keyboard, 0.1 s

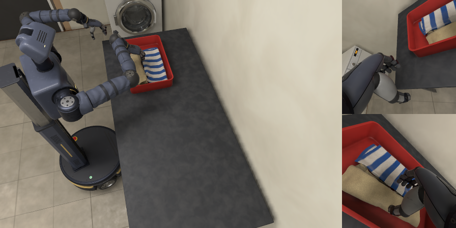R -224 1125 1160, 0 100 0, 94 0 35, 61, tips 15 9 124, 21 85 125, 4 85 125, -12 85 121, -28 87 110. L -481 1070 1319, 0 100 1, -80 0 -60, 70, tips 15 -4 125, 21 -90 126, 4 -90 125, -13 -90 122, -27 -90 109. Base. Camera 2082, 1 84 54, 100 -1 0

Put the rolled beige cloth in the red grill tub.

R> a6 r22 s1 x1 L> x1
